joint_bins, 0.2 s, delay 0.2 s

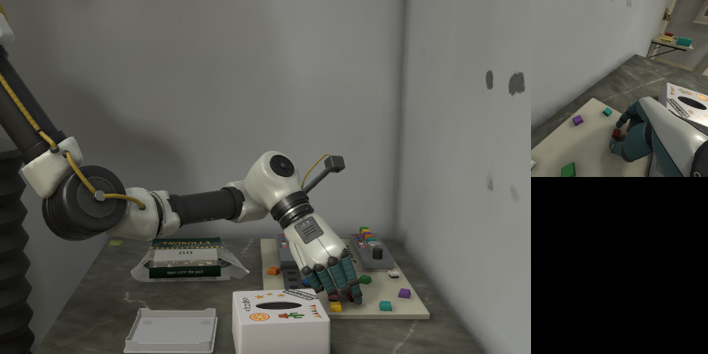R joints 18 24 71 -22 -85 128, 457 -557 26, 39 -26 -88, -55 -83 0, 13, tips 14 27 125, 16 67 126, 7 44 74, -10 41 66, -21 39 60. Torso joints 345. Camera -384 -1154 411, 72 67 -19, 68 -73 1

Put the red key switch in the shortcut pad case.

128 128 127 128 129 128 9 128 128 128 128 127 128 128 128 128 128 128 128 128 128 128 128
